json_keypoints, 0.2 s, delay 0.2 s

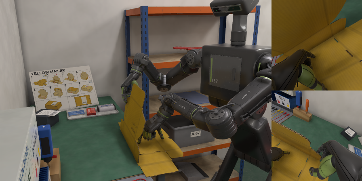R 369 -346 178, -5 32 -95, 97 -22 -13, 30, tips 15 17 124, 14 80 125, 6 43 74, -10 40 66, -22 39 59. L 363 -188 16, -10 -12 -99, -96 27 6, 72, tips 15 12 123, 15 -106 123, 6 -43 74, -10 -40 66, -21 -39 60. Base. Camera 964 691 556, -49 -83 -27, -86 52 -3
{"right": {"points": [375.6, -384.3, 291.9, 345.3, -340.2, 181.6, 393.5, -351.4, 175.2], "thumb": [15.2, 16.9, 124.2], "index": [14.4, 80.1, 125.0], "middle": [6.4, 43.4, 74.1], "ring": [-9.7, 40.1, 66.2], "little": [-21.6, 39.3, 59.3]}, "left": {"points": [374.8, -173.8, 134.5, 318.8, -175.2, 18.7, 407.5, -200.3, 13.0], "thumb": [14.7, 12.5, 122.9], "index": [15.1, -106.4, 123.3], "middle": [6.1, -43.4, 74.0], "ring": [-9.7, -40.3, 65.9], "little": [-21.5, -38.9, 59.6]}, "base": [0.0, 0.0, 0.000]}

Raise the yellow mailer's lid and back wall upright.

{"right": {"points": [308.6, -386.6, 257.3, 284.4, -325.5, 154.3, 329.0, -334.9, 148.5], "thumb": [15.0, 16.7, 124.5], "index": [15.4, 73.1, 125.0], "middle": [6.3, 43.6, 74.1], "ring": [-9.7, 40.3, 66.1], "little": [-21.4, 39.3, 59.4]}, "left": {"points": [376.4, -173.9, 128.3, 318.3, -174.4, 13.9, 405.3, -199.2, 5.9], "thumb": [14.7, 12.6, 123.1], "index": [17.0, -103.0, 124.5], "middle": [6.1, -43.4, 74.5], "ring": [-10.3, -40.3, 65.9], "little": [-21.0, -38.9, 59.3]}, "base": [0.1, -0.1, -0.001]}
